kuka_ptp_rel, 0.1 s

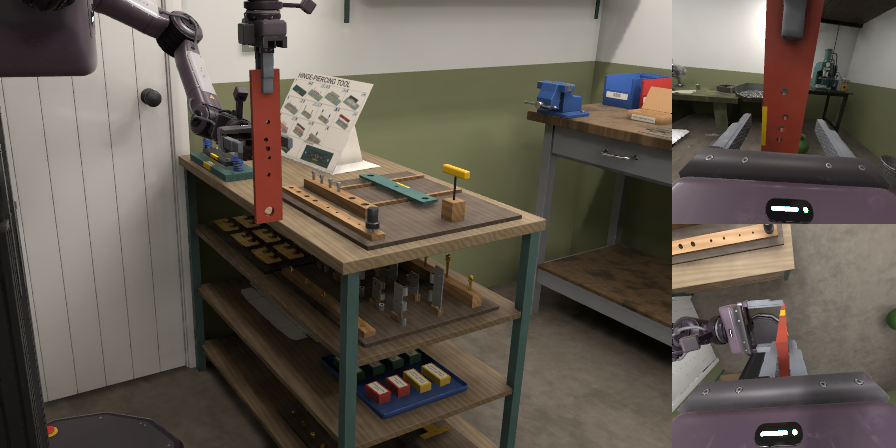R joints -43 143 49 116 -65 28 -28, 442 -179 1185, 0 0 -100, 18 -98 0, 12. L joints 64 22 -120 88 38 15 -113, 439 -170 1070, 18 -98 5, -98 -18 0, 92. Torso joints 881. Base. Camera 190 -1461 1361, 28 90 -33, 96 -29 1

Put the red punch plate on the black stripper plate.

R: GRIP(0.0)
L: PTP_REL {A1 0.42, A2 -0.25, A3 -0.13, A4 0.00, A5 -0.69, A6 -0.59, A7 -0.07}
